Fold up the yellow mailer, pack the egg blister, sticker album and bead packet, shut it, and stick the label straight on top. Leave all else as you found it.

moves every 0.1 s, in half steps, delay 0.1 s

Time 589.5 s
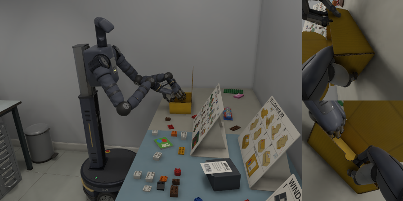C521 R529667672521598498597479512000t518544622i521556626m506553625r488549621l473549609e453649605 L554676705563577491513501599004t513463623i520444624m504443624r487442621l472442609e466652774

hold
Rt501524488i499484493m499492496r500497499 Lt506470485i500514494m500506497r501503499l501502499
Rt500504498i500497499m500499499r500499500 Lt508462478i499519491m500509496r501504499l501503499
R507506500t500499500i500501500m500501500r500501500l500501500 Lt508461477
Rt500498500i499502500m501503500r500503500l500503500 Lt508461477i497520490m501510496
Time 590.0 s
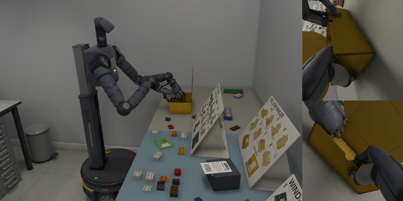C521 R529667672521598498597480512000t518543623i522557626m505553625r487549622l473549609e453649605 L554676705563577491513501599003t513462623i523444624m504443623r488442621l472443609e466652774

Rt500497500i500503500m501503500r500505500l499504500 Li494518491r500505498
Rt499494500i500506499m501507500r500508500l499507500
Rt498484501i500512499m499513500r500519501l500519500 Li499520490
Ri500509499r500515500
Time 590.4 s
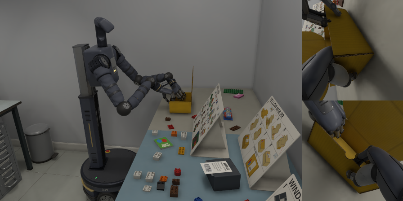C521 R529668672521598498597480512005t518539623i521561626m506557625r487554622l472553609e453649605 L554676705562578491513500599003t511462623i516444624m504443624r487443621l471443609e466652774

Rt498490501i500505500m498507500
Rt499496501r500503499l500505500
hold
hold
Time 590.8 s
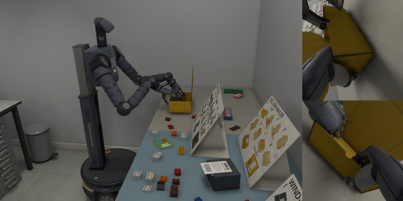C521 R529668672521598498597480512029t515525624i521569625m504568625r487569622l473570609e453649605 L555676705563577491513500599003t512462623i523444624m504443624r487443621l472444609e466652774

R507496500501500502500t500498500i500501500m500502500r500502500l500502500 Lt505475489i498512495m500506498r501503499l500501500
R505476497500502504500l500502500 Lt501495499i499502500m500501500r500501500l500501500
R505454497500500504500t500496500i500503500m500504500r500504500l500504500 Lt500501500i500499500m500499500r500499500l500499500
R507440500499496503500 Lt500502500i501497500m500497500r500497500l500497500
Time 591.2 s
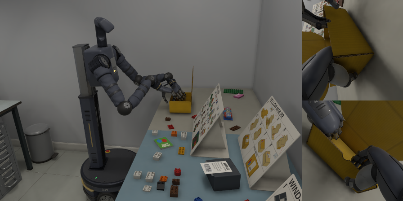C521 R528663671519598498598481511032t515523624i521570625m504570625r487571621l473572609e454649605 L554676705563577492513500599005t511464623i522444625m504443624r488443621l472444609e466652774

R513444502498488504500t500495500i500505500m500505500r500505500l500505500 L505532504t501502499i501496500m500496500r500495500l500495500
R521468499497476507500r500503500 L505506504t501505500i501492501m500494501r500494500l500493500
R525494499497468507500t500495500i500505500m500505500r500505500l500505500 L505478504499502498500t503505501i500490502r500495500l500492500
R525502499499464506500 L504448502498500501500t503505501i500490502m500497501
